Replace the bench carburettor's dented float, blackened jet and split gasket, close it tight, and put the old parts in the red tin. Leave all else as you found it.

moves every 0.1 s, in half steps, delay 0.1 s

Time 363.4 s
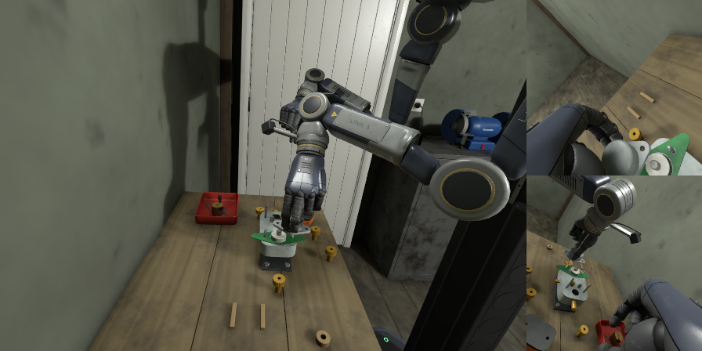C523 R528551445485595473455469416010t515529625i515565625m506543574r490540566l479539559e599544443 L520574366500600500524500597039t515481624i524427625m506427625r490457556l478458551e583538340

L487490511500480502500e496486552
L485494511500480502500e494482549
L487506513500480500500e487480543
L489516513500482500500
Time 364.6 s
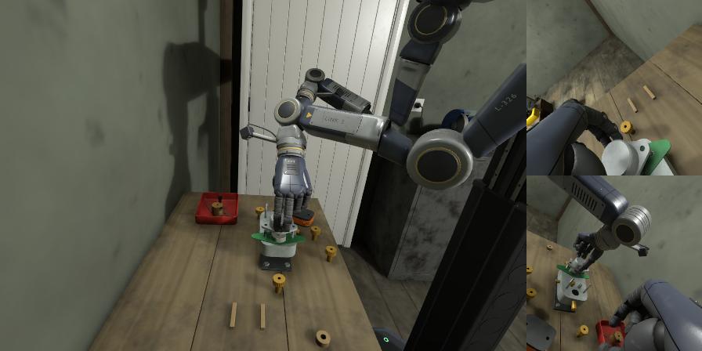C523 R528551445485595473455469416010t515529625i515565625m506543574r490540566l479539559e600544443 L515578371500600500501500600039t515481624i524427625m506427625r490457556l478458551e581533356

L502514496
L502512498
L502506498
hold
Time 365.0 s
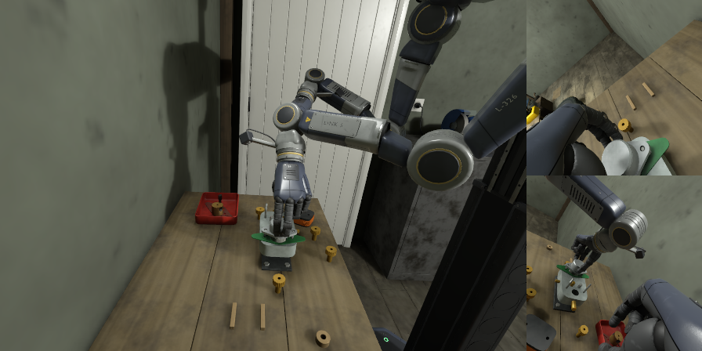C523 R528551445485595473455469416010t515529625i515565625m506543574r490540566l479539559e599544443 L515581371500600500500500600039t515481624i524427625m506427625r490457556l478458551e581533356

hold
L502510498
L502522498t502485497i499508498m500507498
L504516498t501495499i500503499m500502499
